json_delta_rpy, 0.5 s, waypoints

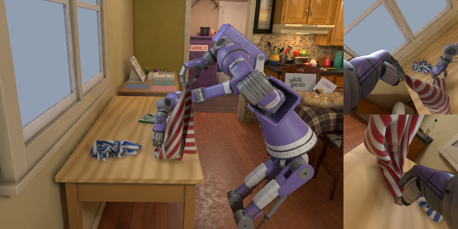R 552 -26 839, 1 5 -100, 22 97 5, 39, tips 15 20 124, 21 74 126, 4 74 125, -13 75 121. L 435 145 1202, 25 -4 -97, -95 16 -26, 0, tips 16 -45 121, 21 -57 124, 4 -54 124, -13 -53 121. Base. Camera 517 1385 1450, -1 -95 -30, -100 1 2

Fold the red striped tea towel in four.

{"right": {"position": {"x": 1.2, "y": 0.2, "z": -4.3}, "rotation": {"roll": -0.1, "pitch": -0.2, "yaw": 1.0}, "thumb": {"thumb_x": 0.1, "thumb_y": -0.2, "thumb_z": 0.0}, "index": {"index_x": 0.0, "index_y": 0.1, "index_z": 0.0}, "middle": {"middle_x": 0.0, "middle_y": 0.1, "middle_z": 0.0}, "ring": {"ring_x": 0.0, "ring_y": 0.1, "ring_z": 0.0}}, "left": {"position": {"x": -0.3, "y": -0.2, "z": 0.7}, "thumb": {"thumb_x": 0.9, "thumb_y": -7.3, "thumb_z": -3.0}, "index": {"index_x": -0.6, "index_y": 6.4, "index_z": -2.0}, "middle": {"middle_x": 0.0, "middle_y": 0.1, "middle_z": -0.1}, "ring": {"ring_x": 0.0, "ring_y": 0.1, "ring_z": 0.0}}, "base": {"forward": 0.0, "left": -0.1, "turn_left": 0.0}}
